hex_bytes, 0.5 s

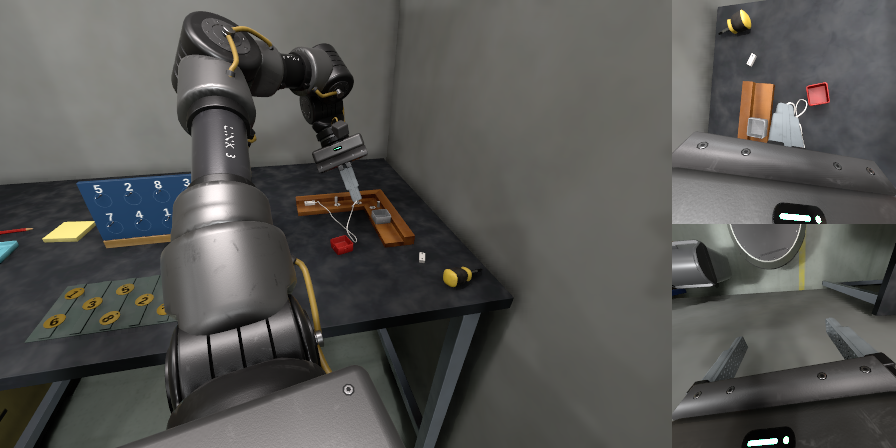R 302 133 60, 0 100 0, -35 0 94, 110. L 44 309 619, 36 85 -39, -93 36 -9, 0. Camera 419, 0 53 85, 100 0 0

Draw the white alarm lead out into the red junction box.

8008008008008008000008889A09E898A7E184EFFF
